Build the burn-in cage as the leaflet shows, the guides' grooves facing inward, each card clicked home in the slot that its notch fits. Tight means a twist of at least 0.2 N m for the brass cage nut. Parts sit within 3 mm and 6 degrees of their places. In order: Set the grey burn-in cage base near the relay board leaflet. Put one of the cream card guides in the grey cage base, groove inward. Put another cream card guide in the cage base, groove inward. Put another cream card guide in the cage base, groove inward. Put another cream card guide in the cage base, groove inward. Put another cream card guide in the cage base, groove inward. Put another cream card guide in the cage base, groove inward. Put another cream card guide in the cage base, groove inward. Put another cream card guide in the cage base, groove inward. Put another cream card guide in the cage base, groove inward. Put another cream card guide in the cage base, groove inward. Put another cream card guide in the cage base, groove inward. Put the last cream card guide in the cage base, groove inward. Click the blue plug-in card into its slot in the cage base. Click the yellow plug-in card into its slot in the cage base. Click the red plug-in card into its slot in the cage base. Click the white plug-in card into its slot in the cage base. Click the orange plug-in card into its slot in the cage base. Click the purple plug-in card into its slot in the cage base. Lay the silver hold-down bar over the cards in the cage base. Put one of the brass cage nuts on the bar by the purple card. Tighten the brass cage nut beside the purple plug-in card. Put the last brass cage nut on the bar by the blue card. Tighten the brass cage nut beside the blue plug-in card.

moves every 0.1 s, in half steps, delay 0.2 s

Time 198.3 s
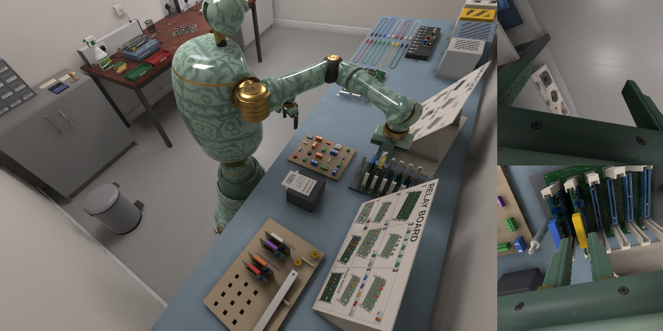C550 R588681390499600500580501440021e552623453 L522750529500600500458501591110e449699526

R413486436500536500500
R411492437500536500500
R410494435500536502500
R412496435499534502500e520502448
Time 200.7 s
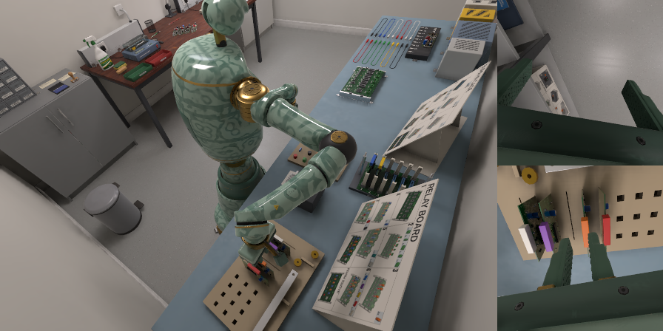C550 R477684310500600500441500419021e534623355 L522750529500600499458501591110e449699526

R487520489498504500500
R497510495498502500500
hold
hold
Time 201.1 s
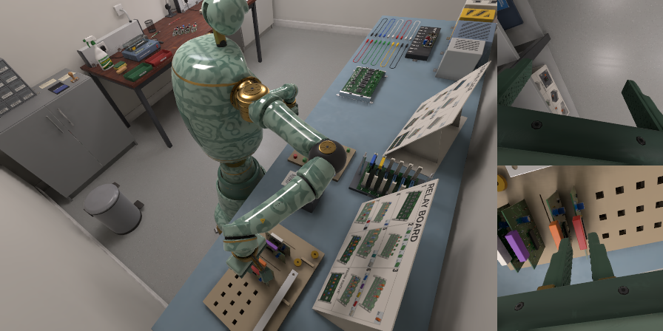C550 R472688307499600499436499423021e529624352 L522750529500600500458501591110e449699526

hold
R500510500500498500500
R500522500
R500528500
R500526502
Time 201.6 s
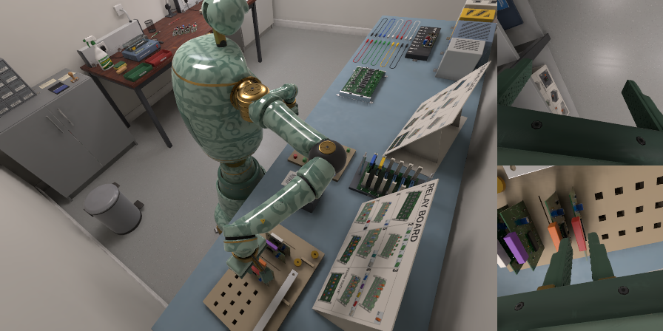C550 R472690307499600499437499423021e529624352 L522750529500600500458501591110e449699526

R500520500
R498512500
R498504500
hold
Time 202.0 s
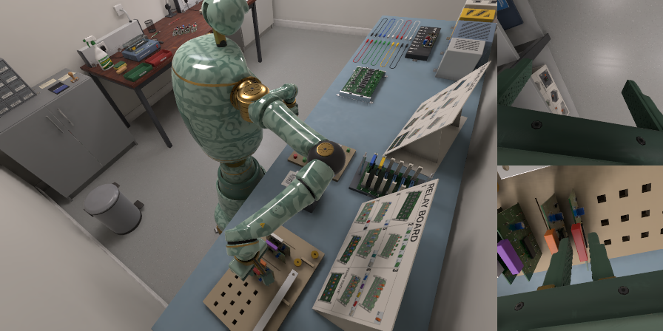C550 R472695307499600499437499423021e528624351 L522750529500600500458501591110e449699526

R500500500
R500500500500500502479
hold
hold
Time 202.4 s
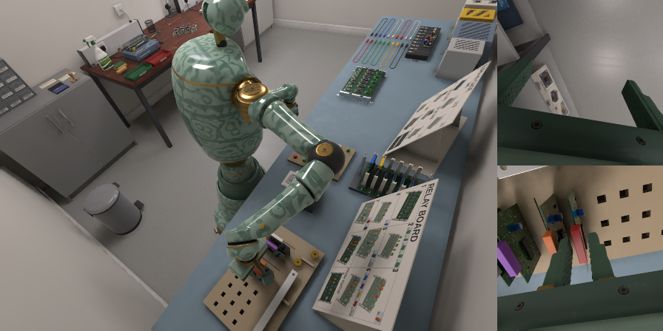C550 R472695307498600499437499423009e528624351 L522750529500600500458501591110e449699526

hold
R500488500
R500470500
R500442502
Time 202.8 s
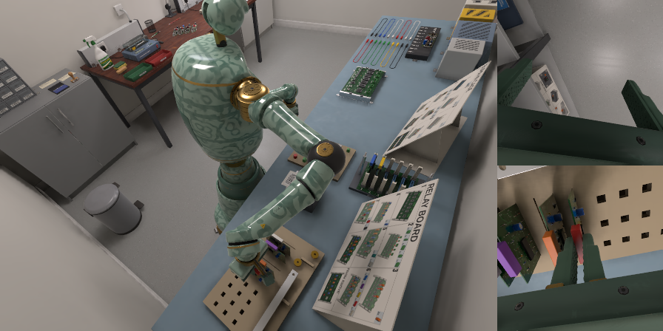C550 R472694307498600499437499423009e529624352 L522750529500600500458501591110e449699526

R503412503500498498500
R510396508500494498500e513498509
R520394514502492500500
R536402522502486500500
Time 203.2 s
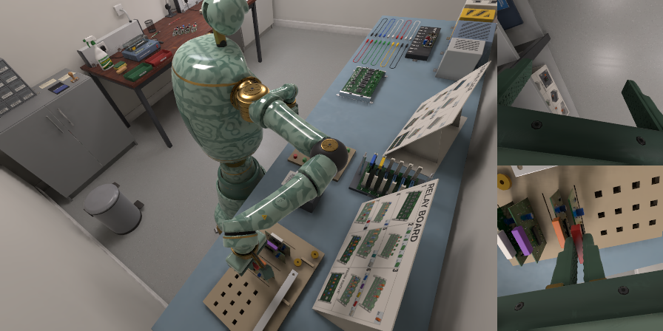C550 R474678308499600499438498421009e531623353 L522750529500600500458501591110e449699526

R553414535501480498500
R569434547501474498500
R581458557502468500500e567458573
R588480559502466500500e568440589
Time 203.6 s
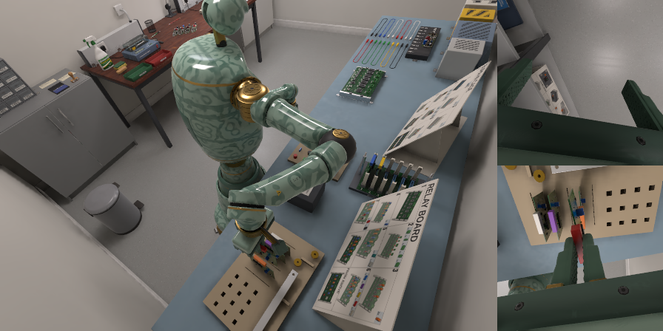C550 R486659316499600499452499412009e539620360 L522750529500600500458501591110e449699526

R591492561502464500500e563434600
R593496562502464500500e551430609
R593498562502464500500e539432612
R593498562500464500500e528446610
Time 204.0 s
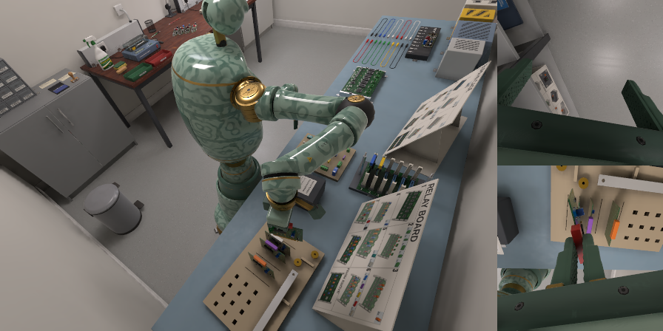C550 R506657329499600500477499403009e552607381 L522750529500600500458500591110e449699526

R592498560500464500500
R591498561502464500500
R591500561502464500500
R593500562502464500500
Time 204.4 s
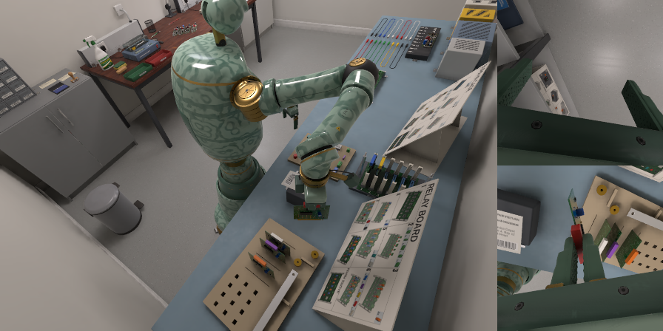C550 R523657340499600499500499400009e558600405 L522750529500600500458501591110e449698526

R591500563502466500500e503510590
R591500561501466498500
R590502559501464498500
R592502560502464500500
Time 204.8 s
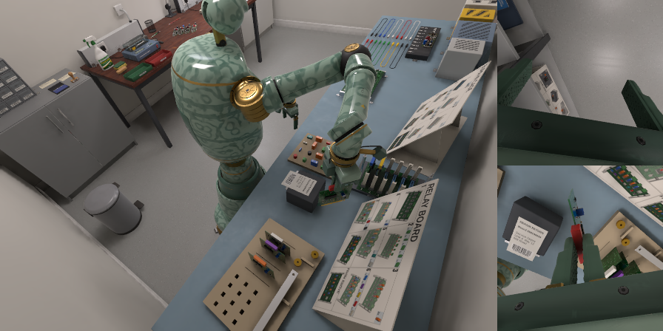C550 R546657355499600500529500404009e559601424 L522750529500600500458501591110e449698526

R592502560500464500500
R591504561500466500500
R591506561502466500500
R590508559501464498500e491518539
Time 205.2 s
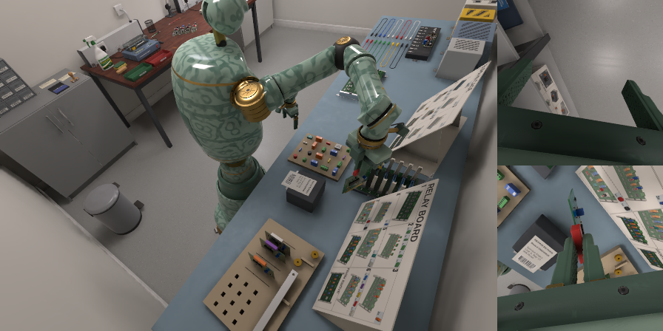C550 R566659368498600500553501415009e556603439 L522750529500600500458501591110e449698526

R590508559500464498500
R590512559500466500500
R590518559502466500500
R582526552501468498500
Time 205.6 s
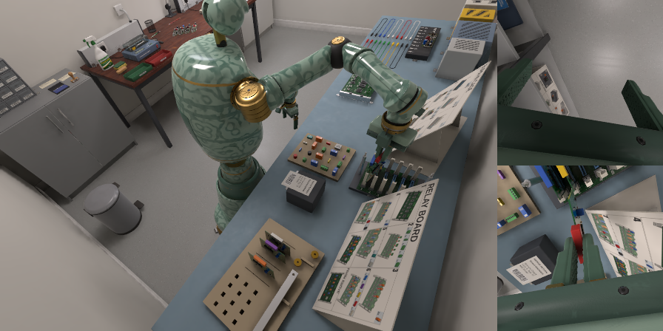C550 R585661381498600499573501432009e554607446 L522750529500600500458501591110e449699526

R568534543500474498500
R546536528500482498500
R521534511
R504524501
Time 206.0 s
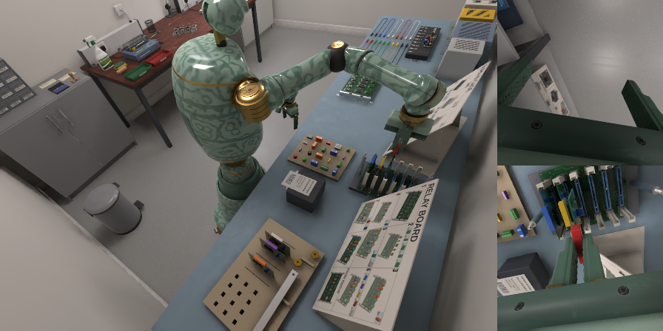C550 R597667389498600499583501445009e555612447 L522750529500600500458501591110e449699526

R498512499
R498502499500500500500
hold
hold
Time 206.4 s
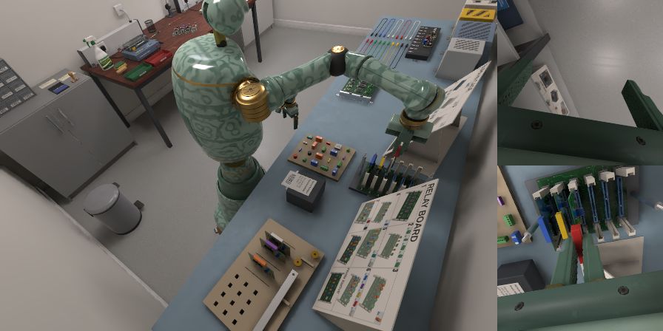C550 R598671389499600499584501445009e555615448 L522750529500600500458501591110e449699526

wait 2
R498502500
R498508500500500498500
R498510499
R498510499
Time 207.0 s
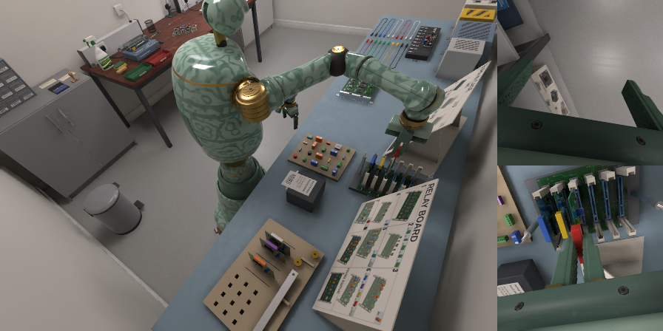C550 R598672389499600499584500445009e555615448 L522750529500600500458501591110e449699526

R500510500
R500510500
R498510500
R498510500
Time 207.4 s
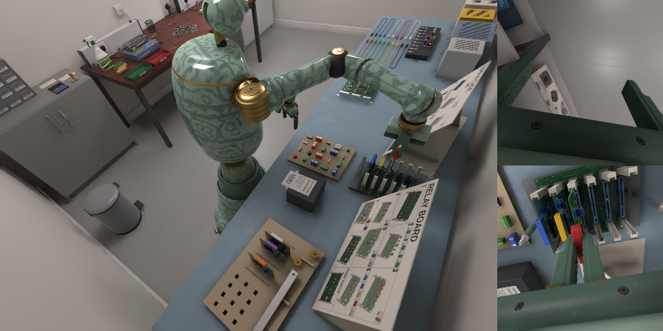C550 R598675389499600499584500445009e555617448 L522750529500600500458501591110e449699526

hold
hold
hold
R498514499
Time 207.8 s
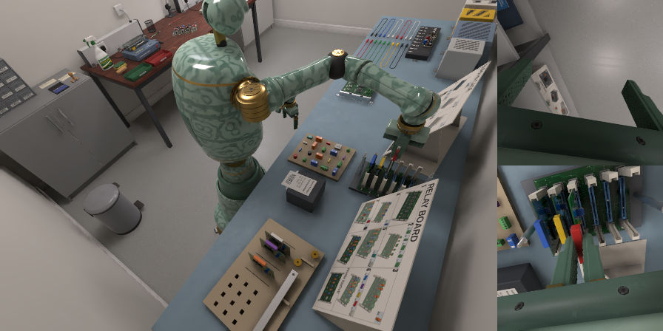C550 R598676389500600499584500445009e555618448 L522750529500600500458501591110e449699526

R500528498
R500538500
R500538500
R498536500
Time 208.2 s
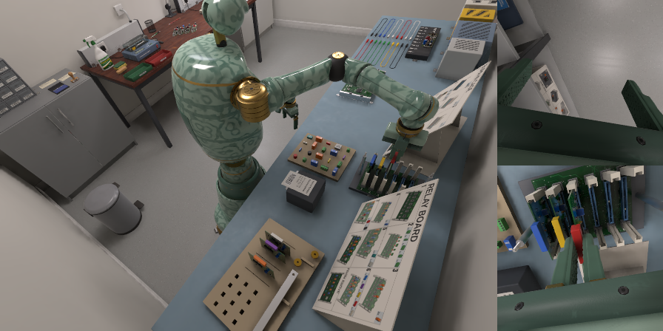C550 R598681389499600499584500445009e555622448 L522750529500600500458501591110e449699526

R498532500
R498526500
R498522500
R498522500
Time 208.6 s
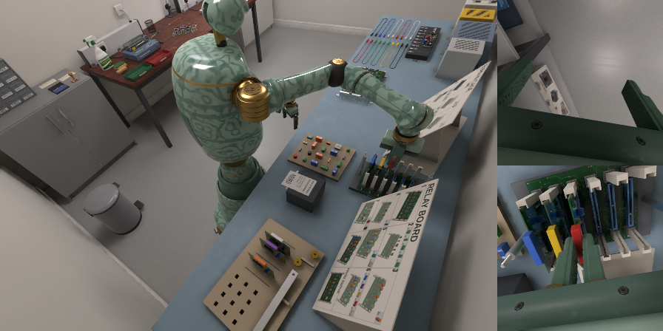C550 R598689389500600499584500445009e555626448 L522750529500600500458501591110e449699526

R498524499
R500530498
R500532498
R500528498
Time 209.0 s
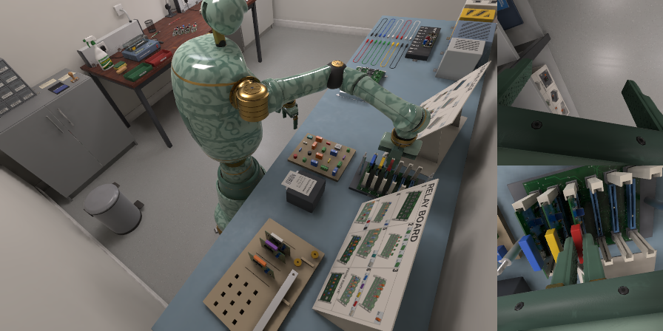C550 R598690389501600499584499445009e555628448 L521750529501600499458501591110e449699526

R500526498
R500516498
R500506498
R500500498
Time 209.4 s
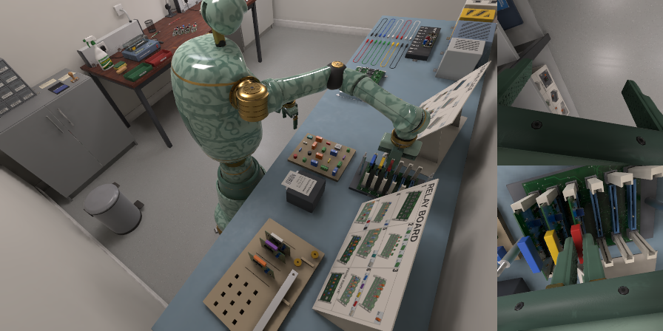C550 R598690389500600499584499445009e555628447 L521750529501600499458501591110e449699526

R498498499
hold
hold
R500498498500502500512
